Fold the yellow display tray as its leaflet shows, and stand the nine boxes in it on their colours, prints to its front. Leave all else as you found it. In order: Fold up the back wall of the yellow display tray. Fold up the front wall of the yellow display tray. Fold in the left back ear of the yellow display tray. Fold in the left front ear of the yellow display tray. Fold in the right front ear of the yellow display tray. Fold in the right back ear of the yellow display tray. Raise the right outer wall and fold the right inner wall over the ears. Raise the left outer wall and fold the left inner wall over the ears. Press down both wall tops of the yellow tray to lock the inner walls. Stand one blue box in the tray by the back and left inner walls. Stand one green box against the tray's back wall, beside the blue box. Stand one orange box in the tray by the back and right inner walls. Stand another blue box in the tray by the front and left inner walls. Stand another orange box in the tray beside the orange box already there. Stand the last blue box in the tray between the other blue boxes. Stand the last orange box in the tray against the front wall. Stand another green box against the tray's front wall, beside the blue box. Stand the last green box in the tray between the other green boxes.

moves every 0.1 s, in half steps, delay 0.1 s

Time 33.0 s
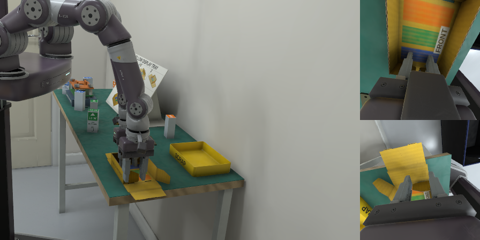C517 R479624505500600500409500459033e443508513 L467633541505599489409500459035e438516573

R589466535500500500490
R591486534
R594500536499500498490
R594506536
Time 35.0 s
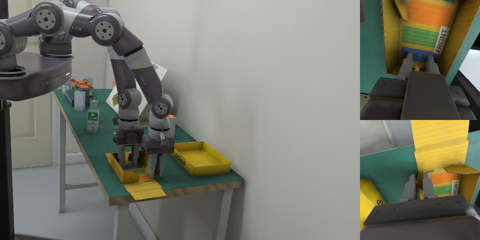C517 R492628522500600499409500459014e448517525 L467633541505599489409500459035e438516573

hold
hold
R498500501500500500540
R498500501500500500540
R501498502500500500523
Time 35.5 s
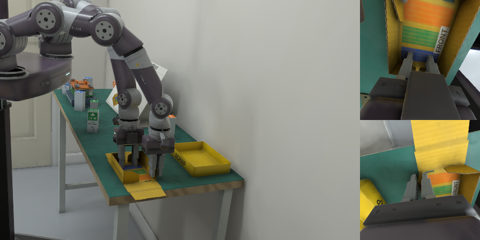C517 R492628522500600500409500459029e448518525 L467633541505599489409500459035e437516573

R501498502
R508498483
R521496454
R523496438500518500492
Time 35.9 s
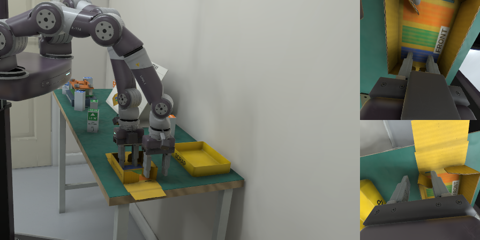C517 R493628521500600500409500459052e448518524 L467633541505599489409500459035e437516573

R510498439500552500500
R498500446500576500493
R496502450500582500500
R496502450497582499492
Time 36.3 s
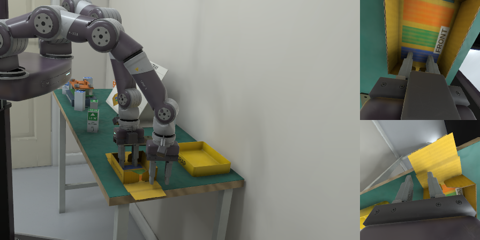C517 R496628508500600500400500492037e448521516 L467633541505599489409500459035e437516573

R497502449497582499500
R497502449498582501492
R496502450500584500500
R496502450500584500492
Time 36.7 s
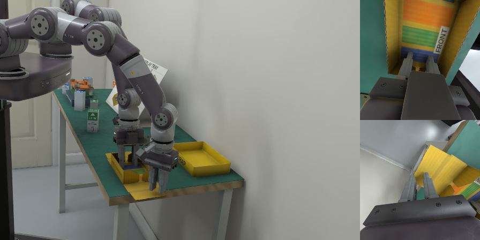C517 R495629496500600500414500552021e447523509 L467633541505599489409500459035e437516573

R496502450498582501500
R499502461498564501500
R499500483498530501500
R499498498
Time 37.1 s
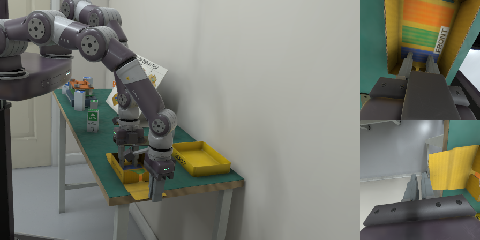C517 R494629485500600500457499590013e446526503 L467633541505599489409500459035e438516573

hold
hold
hold
R500500504
R501498506
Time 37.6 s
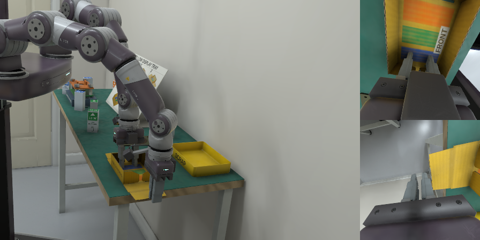C517 R494629485500600500459500591013e446526503 L467633541505599489409500459035e438516573

hold
R499498503
hold
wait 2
R500496500500498500500
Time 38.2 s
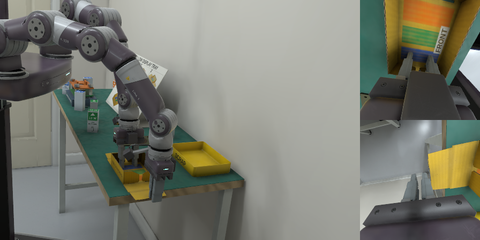C517 R494629486500600500459500591013e446526503 L467633541505599489409500459035e438516573

hold
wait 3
R501496502
hold
hold
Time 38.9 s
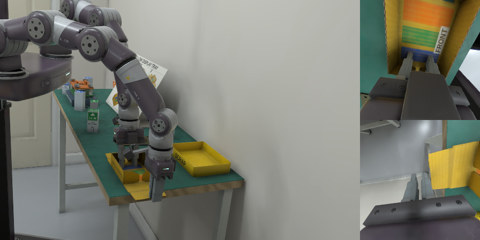C517 R494629485500600500458500591013e446525503 L467633541505599489409500459035e438516573

R498498501
hold
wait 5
R501500502
hold
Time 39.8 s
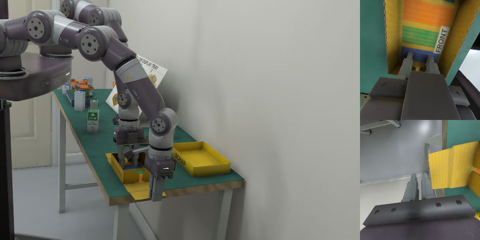C517 R494628485500600500458500591013e446525503 L467633541505599489409500459035e438516573

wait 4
R499498503
hold
hold
R498498501
hold
hold
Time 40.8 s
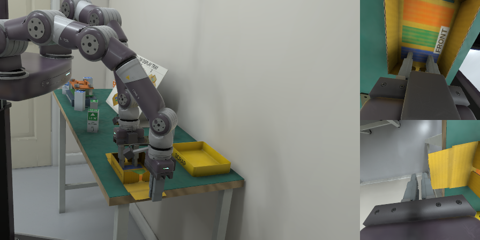C517 R494628485500600500458500591013e446525503 L467633541505599489409500459035e438516573

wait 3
L499496503
L499482503
L498482501
L496490502
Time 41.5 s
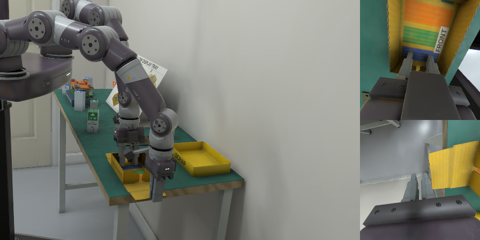C517 R495629485499600500458500591013e446525503 L467631541505599489409500459035e437514573

hold
hold
R496500502 L498498501
R491498500 L493498499500502500500 B502500502
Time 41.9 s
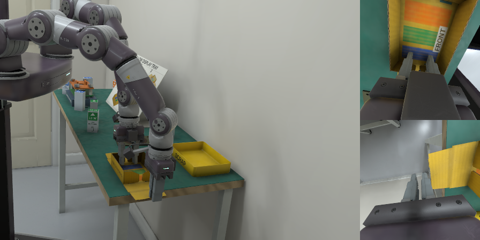C517 R494628485500600500458500591013e446525503 L467630542505599489409500459035e437513573

R481498495499502498500 L486498497 B505500505
R473498492 L481500495500504500500 B508499507
R467498488500504500500 L474500491500504500500 B511499510
R461498484501506502500 L469500489500504500500 B513499512
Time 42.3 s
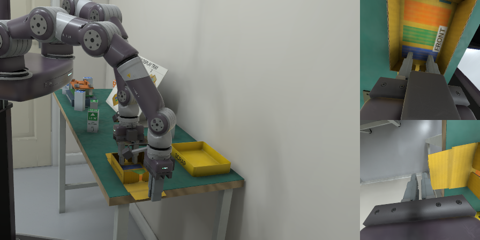C517 R494628485500600500458500591013e447522502 L467630542505599489408500460035e438513573

R459498485500506500500 L467500490500504500500 B513499512
R459498487500504500500 L467498490500506500500 B513498512
R460496489500504500500 L470496491 B512499511
R467496490 L475498493498504501500 B510499509
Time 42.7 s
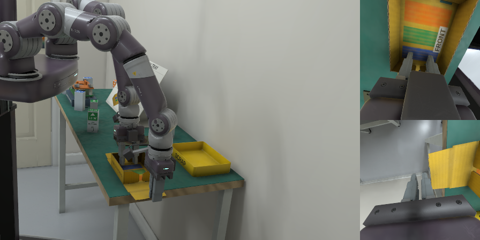C517 R494629485500600500458500591013e453517501 L467630541505599489409501459035e440512572

R478498494500502500500 L481500497 B507499507
R488498498 L488498498
hold
L496498502
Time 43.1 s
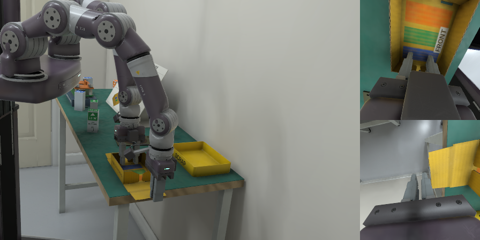C517 R495629486500600500458500591013e456515501 L467630541505599489409500459035e441511571

R496496502
hold
hold
hold
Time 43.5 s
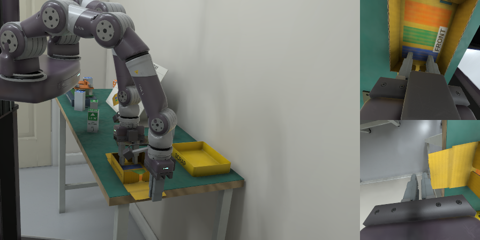C517 R494629485500600500458500591013e456515500 L467630541505599489409500459035e441511571

hold
L497506503
L496514506
L498518505
L499516503
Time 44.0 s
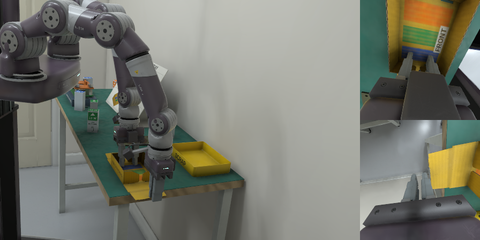C517 R494629485500600500458500591013e456515500 L467632542505599489409500459035e441512571

hold
hold
L499512503
hold
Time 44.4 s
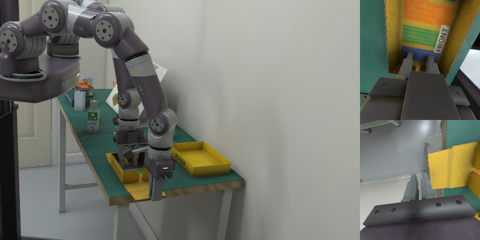C517 R494628486500600500458500591013e456515500 L467633542505599489409500459035e442513571

hold
R497502503
R496508506 L499510503
R496516506
R497520508
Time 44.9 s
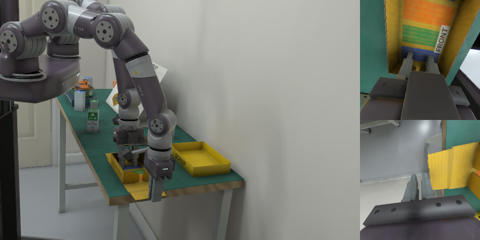C517 R494630486500600500458500591013e456516501 L467633542505599489409500459035e442513571

R497514508
R496504511
R495498513
R495498513
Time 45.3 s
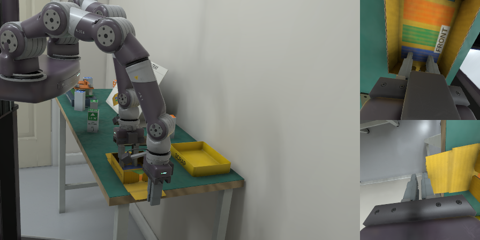C517 R493633487500600500458500591013e457518501 L467633542505599489409500459035e442513571

R496496511
R495494509
R495490509501500502500
R493486509
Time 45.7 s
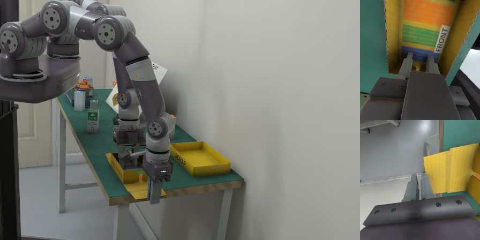C517 R493632488501600500458501591011e456517502 L467633542505599489409500459035e442513571

R493482509
R495476509
R493470509
R494466511
